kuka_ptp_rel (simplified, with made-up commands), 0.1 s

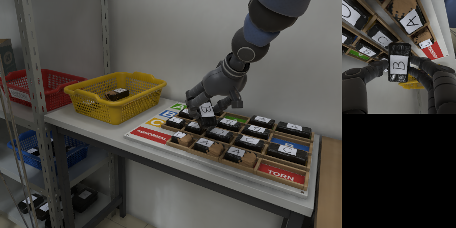R joints 27 87 -69 117 -21 1 -36, 531 -445 114, 36 50 -79, -80 59 1, 48, tips 0 -36 177, 15 34 178, -15 34 178. Torso joints 890. Base. Camera -123 -772 398, 76 52 -39, 59 -81 5

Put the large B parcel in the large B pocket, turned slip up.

PTP_REL {A1 1.88, A2 -1.26, A3 1.13, A4 -1.86, A5 -5.88, A6 0.11, A7 -2.25}
GRIP(32.9)
